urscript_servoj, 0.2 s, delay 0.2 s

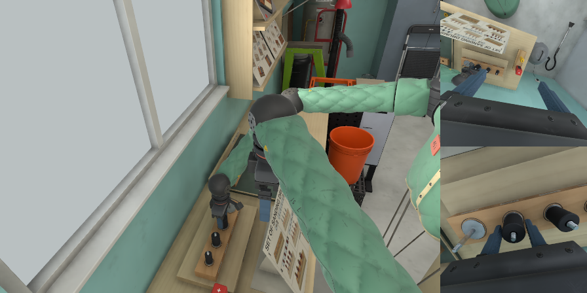R joints 79 18 -103 80 -99 72 -112, 829 42 107, 0 0 -100, 5 100 0, 48. L joints 105 64 -83 121 106 -104 60, 619 318 584, 0 0 -100, 0 100 0, 110. Torso joints 862. Base. Camera 581 770 1058, 25 -77 -59, -96 -26 -6
servoj([1.3737, 0.3145, -1.7959, 1.4041, -1.7228, 1.2525, -1.9523]) # right
rq_move(143) # right
servoj([1.8363, 1.1139, -1.4471, 2.1149, 1.8567, -1.8143, 1.0435]) # left
rq_move(0) # left
set_torso([0.862])
set_base([0.000, 0.000, 0.0000])

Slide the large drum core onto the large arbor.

servoj([1.3802, 0.3186, -1.7931, 1.4120, -1.7191, 1.2584, -1.9505]) # right
rq_move(127) # right
set_base([0.000, 0.000, 0.0002])
